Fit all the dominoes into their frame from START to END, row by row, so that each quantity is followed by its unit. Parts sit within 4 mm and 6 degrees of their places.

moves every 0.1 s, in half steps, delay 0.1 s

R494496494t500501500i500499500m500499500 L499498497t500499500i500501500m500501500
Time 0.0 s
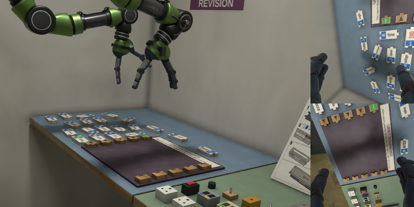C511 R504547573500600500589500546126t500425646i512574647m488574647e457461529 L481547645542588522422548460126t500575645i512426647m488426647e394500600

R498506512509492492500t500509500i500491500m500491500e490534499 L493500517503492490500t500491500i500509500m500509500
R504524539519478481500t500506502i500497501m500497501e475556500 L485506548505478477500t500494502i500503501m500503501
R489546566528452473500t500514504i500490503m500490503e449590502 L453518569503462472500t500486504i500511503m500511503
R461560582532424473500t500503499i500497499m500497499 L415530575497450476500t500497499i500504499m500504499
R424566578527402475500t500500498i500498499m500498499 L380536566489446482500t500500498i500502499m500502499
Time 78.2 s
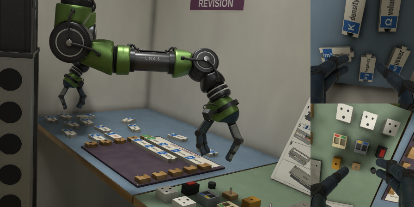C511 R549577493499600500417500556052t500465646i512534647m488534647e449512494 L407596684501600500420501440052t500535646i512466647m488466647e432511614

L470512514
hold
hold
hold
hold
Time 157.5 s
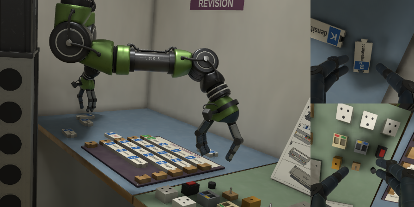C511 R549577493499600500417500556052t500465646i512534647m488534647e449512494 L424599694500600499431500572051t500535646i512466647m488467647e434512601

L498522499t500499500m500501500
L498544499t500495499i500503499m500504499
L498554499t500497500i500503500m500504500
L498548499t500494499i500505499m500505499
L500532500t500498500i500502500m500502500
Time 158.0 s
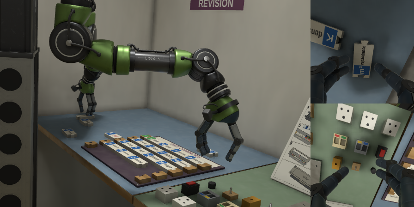C511 R549577493499600500417500556052t500465646i512534647m488534647e449512494 L424604694500600499431500572046t500532645i512468646m488469646e434512603

Lt500496500i500504500m500505500
Lt500496501i500504501
hold
Lt500496499i500502499m500503499
Lt500487495i500509497m500510497
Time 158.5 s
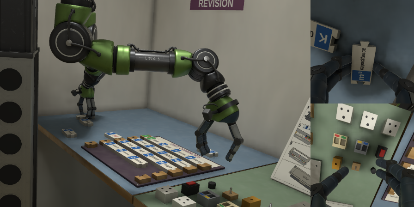C511 R549577493499600500417500556052t500465646i512534647m488534647e449512494 L424608694500600500431500572038t500528646i512473647m488473647e434512605

Lt500481493i500513496m500515496
L499494497t500485495i500512497m500513497
L504464493500498500500m500514497
L515434480500494500500
L544426447500486500500t500487496
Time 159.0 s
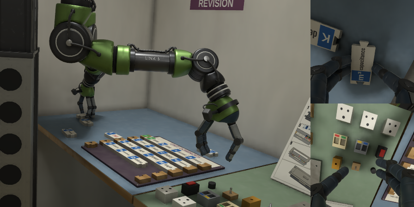C511 R549577493499600500417500556052t500465646i512534647m488534647e449512494 L424606694500600500430500572035t500525644i512473646m488474646e434512604

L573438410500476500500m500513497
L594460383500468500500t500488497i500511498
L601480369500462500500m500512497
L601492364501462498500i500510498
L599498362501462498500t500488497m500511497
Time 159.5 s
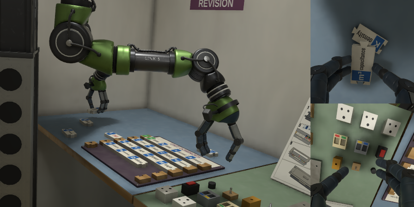C511 R549577492499600500417500556052t500465646i512534647m488534647e449512494 L441595673499600500417499556035t500526645i512474646m488474647e429511588

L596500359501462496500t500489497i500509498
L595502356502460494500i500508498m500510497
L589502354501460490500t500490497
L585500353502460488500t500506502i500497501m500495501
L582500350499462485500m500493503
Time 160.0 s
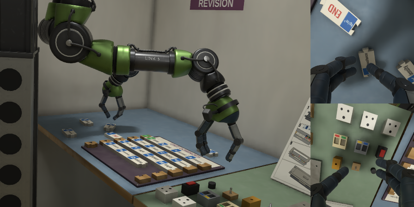C511 R549577493499600500417500556052t500465646i512534647m488534647e449512494 L462595644503600504405501531017t500516642i512481645m488483644e415509586

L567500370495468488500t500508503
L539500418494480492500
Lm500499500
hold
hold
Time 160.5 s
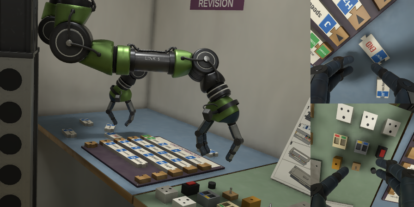C511 R549577493499600500417500556052t500465646i512534647m488534647e449512494 L473595624508600504401507514032t500525646i512476646m488476647e409509595

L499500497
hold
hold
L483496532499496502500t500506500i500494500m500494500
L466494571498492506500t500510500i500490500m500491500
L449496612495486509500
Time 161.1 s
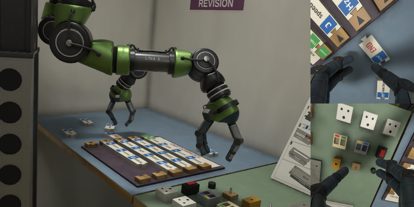C511 R549577493499600500417500556052t500465646i512534647m488534647e449512494 L472595625508600503401508513035t500526646i512475646m488474647e409509594

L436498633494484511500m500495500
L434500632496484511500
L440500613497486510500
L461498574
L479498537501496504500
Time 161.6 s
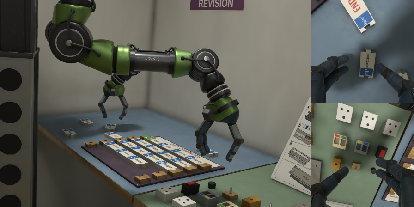C511 R549577492499600500417500556052t500465646i512534647m488534647e449512494 L461595650502600499400502503052t500535646i512466646m488467647e422511590

hold
hold
hold
hold
L500538500t500498500i500501500m500502500
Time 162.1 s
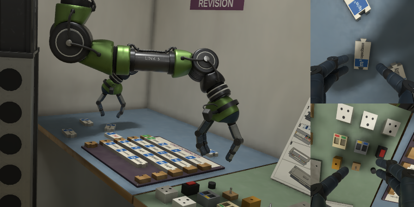C511 R549577493499600500417500556052t500465646i512534647m488534647e449512494 L458595654500600500400500501052t500535646i512466646m488467647e424511591

L500572500502498501500t500493498i500505499m500505499
L498580499t500498500i500502500m500502500
L498562499t500491498i500507499m500507499
L498536499t500498501i500502501m500502501
Lt500496501i500504501m500504501
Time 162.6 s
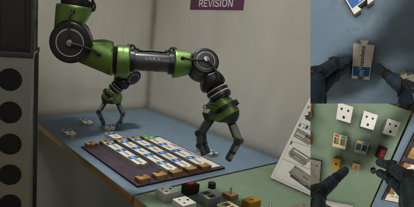C511 R549577493499600500417500556052t500465646i512534647m488534647e449512494 L459606654499600500400499500044t500530645i512470646m488470646e427512595

Lt500502501i500504501m500503500
Lt500496499i500503499m500504499
L498500499t500485495i500510497m500511497
L498496499t500477491i500515495m500516495
L502468494t500481493i500513496m500514496
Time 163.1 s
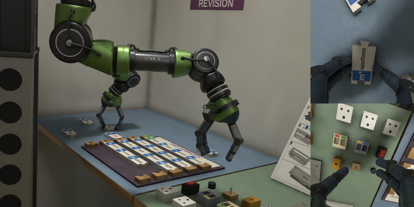C511 R549577493499600500417500556052t500465646i512534647m488534647e449512494 L458608654500600500400500500036t500527645i512474646m488474646e428512596

L506438481501498498500t500483495i500514496m500515496
L521426442504492495500t500484496
L533436399505486491500t500485496i500514497m500514496
L545458367506482489500i500513497
L550478352502478488500t500486496i500512497m500513497
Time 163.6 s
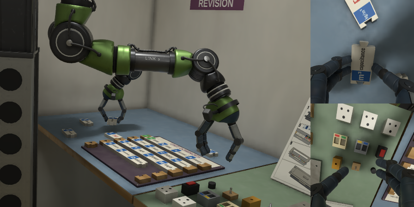C511 R549577493499600500417500556052t500465646i512534647m488534647e449512494 L462598647502600503400502496035t500525644i512474646m488474646e420510590

L553490349497478489500t500487496i500511497m500512497
L553496349492478491500
L554500347489478494500t500488497
L554500347489478496500i500510497m500511497
L554500345488478498500
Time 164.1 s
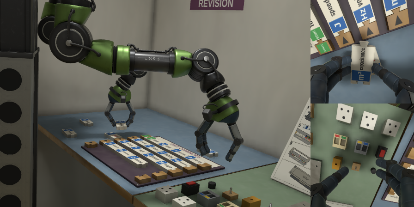C511 R549577492499600500417500556052t500465646i512534647m488534647e449512494 L474595615508600504402509481035t500525644i512473646m488474646e408509596

L554500345489478501500
L554500345490478505500
L554500345493476510500
L556500346494476511500
L557498344496476511500
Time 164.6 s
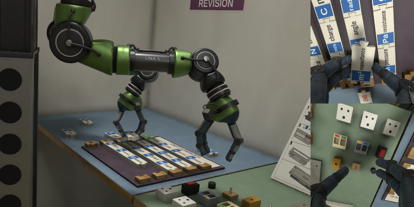C511 R549577493499600500417500556052t500465646i512534647m488534647e449512494 L486595583506600500407506465035t500526645i512474646m488474646e419511606

L557498344499478510500
L557498344498478506500
L554502345499478504500
L552510351497478501500
L541526381497482501500
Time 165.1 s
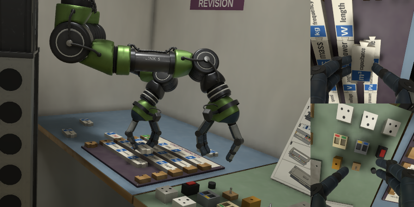C511 R549577492499600500417500556052t500465646i512534647m488534647e449512494 L498596551500600501413501450035t500526645i512474646m488474646e442512598

L529540417498486499500
L515534454
hold
hold
hold
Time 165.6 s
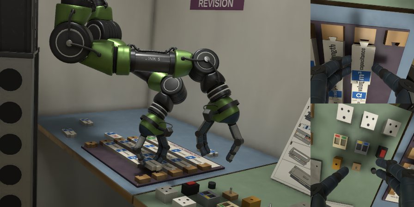C511 R549577492499600500417499556052t500465646i512534647m488534647e449512494 L505602533500600501418501442035t500526645i512474646m488474646e455509588

L497500501
hold
hold
L500502500
L498504499
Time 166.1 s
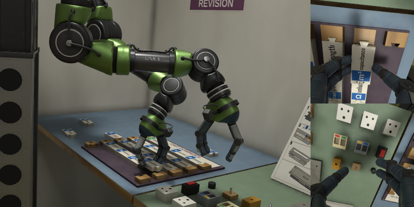C511 R549577492499600500417499556052t500465646i512534647m488534647e449512494 L505602533500600501418500442035t500526645i512474646m488474646e455508588

hold
L497500501
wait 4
L497498501
hold
hold
hold
L497500501
L497502501
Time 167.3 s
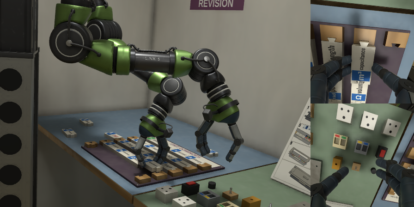C511 R549577492499600500417499556052t500465646i512534647m488534647e449512494 L505602533500600501418501442035t500526645i512474646m488474646e455508587

L497506501
L497512501
L497516501t500491498i500507498m500508498
L497518501500502500500t500497499i500503499m500503499
L497516501t500501500i500499500m500499500
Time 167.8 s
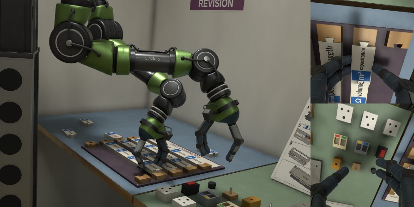C511 R549577492499600500417499556052t500465646i512534647m488534647e449512494 L505605533500600501418501442035t500526645i512473646m488474646e456508587

Lt500502500i500498500m500498500
hold
hold
hold
L497478501
L501456503500504500500t500504500i500496500m500496500
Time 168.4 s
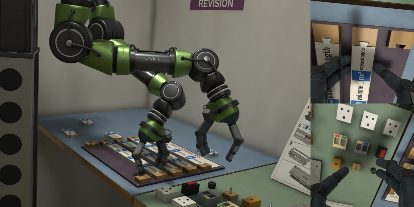C511 R549577492499600500417499556052t500465646i512534647m488534647e449512494 L505606533500600501418500443040t500528645i512471646m488472646e457508586

L515438518500528500500t500506500i500495500m500495500
L533434540500558500500m500495500
L554452562500590500500t500504500
L568474575502612501500
L575490581501626503500
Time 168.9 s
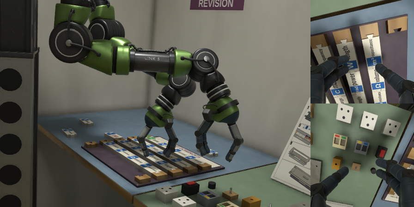C511 R549577492499600500417500556052t500465646i512534647m488534647e449512494 L511595540501600500403501476050t500534645i512467646m488467646e458508587

L576496583503632503500
L575496585503632503500
L575496587504632501500
L574496589502634501500
L574498589502634501500
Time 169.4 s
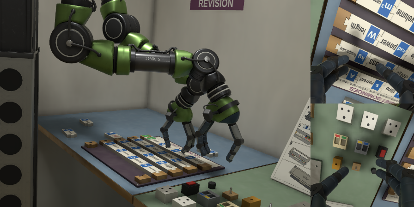C511 R549577492499600500417499556052t500465646i512534647m488534647e449512494 L528595558500600499424501565051t500535645i512467646m488466646e471502583

L574498589504634499500
L576498590504634499500
L577498588503634499500
L577498588503634499500
L576500590501634496500
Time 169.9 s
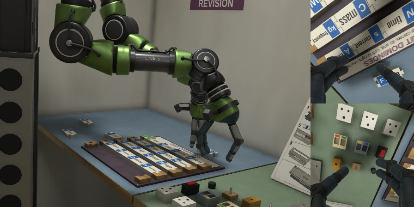C511 R549577492499600500417499556052t500465646i512534647m488534647e449512494 L545595576499600498511502599051t500535645i512467646m488466646e470503587

L575502587501630496500
L564512575502612494500
L550524558502588494500
L530522537502554494500
L515514518
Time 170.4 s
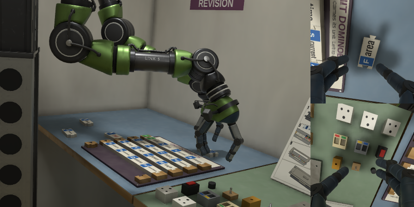C511 R549577493499600500417500556052t500465646i512534647m488534647e449512494 L558597591499600500580501560051t500535645i512467646m488466646e467506596

hold
hold
hold
hold
L497498501
L497510501t500499500i500501500m500501500
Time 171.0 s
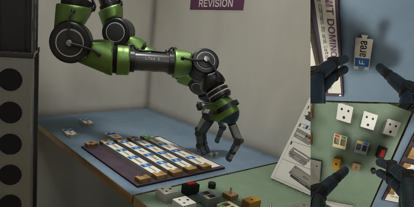C511 R549577492499600500417500556052t500465646i512534647m488534647e449512494 L560599593500600500584500554051t500535645i512467646m488466646e468506597

L498534499t500493499i500505499m500505499
L498548499500502500500t500499500i500500501m500501500
L498552499t500492499i500506499m500507499
L498540499t500499501i500502501m500502501
Lt500497501i500504500m500504500
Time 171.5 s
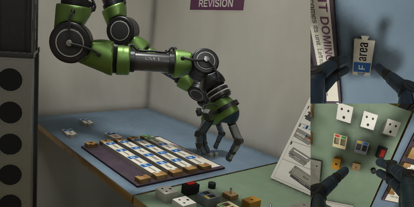C511 R549577492499600500417500556052t500465646i512534647m488534647e449512494 L560605592500600500584500554045t500531644i512469646m488469646e473503596

L497508501t500497501i500504501m500504501
Lt500499500i500501500m500501500
Lt500490497i500508498m500508498
Lt500482494i500514496m500514496
L498488499t500481494i500515496m500515496
